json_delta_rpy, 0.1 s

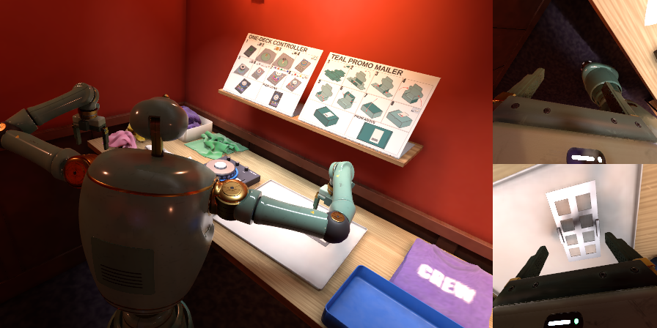R 363 -592 70, 0 1 -100, -53 -85 0, 108. L 366 399 199, 0 1 -100, 0 -100 -1, 110. Base. Camera -673 -365 826, 87 10 -49, 18 -98 11

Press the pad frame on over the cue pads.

{"right": {"position": {"x": -0.5, "y": -2.3, "z": -4.5}, "rotation": {"roll": 0.1, "pitch": -0.2, "yaw": -0.1}}}
